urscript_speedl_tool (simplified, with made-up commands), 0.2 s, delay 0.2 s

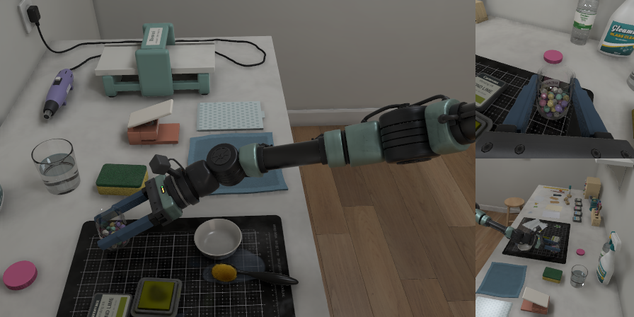R -237 615 525, -88 36 -29, -32 -1 95, 47. Camera 676, 0 65 76, 100 1 0

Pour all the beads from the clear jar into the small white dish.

speedl(in_tool([-0.027, -0.017, -0.119, 0.35, -0.47, -0.36]), a=5)
rq_move(113)
